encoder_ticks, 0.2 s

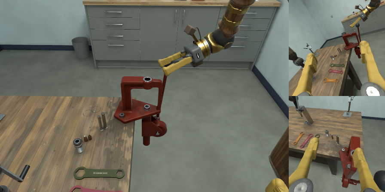R joints 147 5 -46 136 119 -76 42, 440 -393 268, 89 21 -40, 11 -96 -25, 81. L joints 141 69 40 142 83 -10 4, 378 91 365, 39 -92 -7, -91 -37 -19, 100. Torso joints 471. Camera 502 197 620, 1 -77 -63, -100 -2 0
3716,2102,1521,3592,3403,1183,2524,81,3650,2830,2505,3660,2994,1934,2095,100,471

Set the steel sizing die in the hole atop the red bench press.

3667,2008,1628,3532,3513,1306,2593,78,3648,2829,2505,3659,2993,1932,2093,100,471
